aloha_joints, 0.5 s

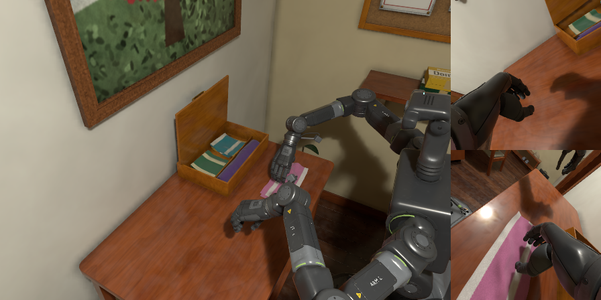R joints 107 46 -105 96 123 -54 -52, 496 -127 35, 0 0 -100, 1 100 0, 52, tips 15 13 124, 21 80 125, 4 80 125, -13 81 122, -27 83 109. L joints 117 67 -93 127 63 -80 69, 490 271 152, 11 1 -99, -98 -14 -11, 23, tips 15 -28 125, 21 -66 125, 4 -66 125, -12 -66 121, -28 -68 109. Torso joints 183. Camera 237 894 982, 37 -69 -62, -88 -47 0
[2.037, 1.175, -1.619, 2.210, 1.102, -1.395, 1.204, 0.24, 0.015, -0.028, 0.125, 0.021, -0.066, 0.125, 0.004, -0.066, 0.125, -0.012, -0.066, 0.121, -0.028, -0.068, 0.109, 1.865, 0.799, -1.828, 1.674, 2.149, -0.940, -0.910, 0.54, 0.015, 0.013, 0.124, 0.021, 0.080, 0.125, 0.004, 0.080, 0.125, -0.013, 0.081, 0.122, -0.027, 0.083, 0.109, 0.183]

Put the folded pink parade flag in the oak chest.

[2.036, 1.174, -1.619, 2.209, 1.101, -1.395, 1.204, 0.24, 0.015, -0.028, 0.125, 0.021, -0.066, 0.126, 0.004, -0.066, 0.125, -0.012, -0.066, 0.122, -0.028, -0.068, 0.110, 1.834, 0.807, -1.831, 1.676, 2.132, -0.920, -0.924, 0.54, 0.015, 0.013, 0.124, 0.021, 0.080, 0.125, 0.004, 0.080, 0.125, -0.013, 0.081, 0.122, -0.027, 0.084, 0.109, 0.183]
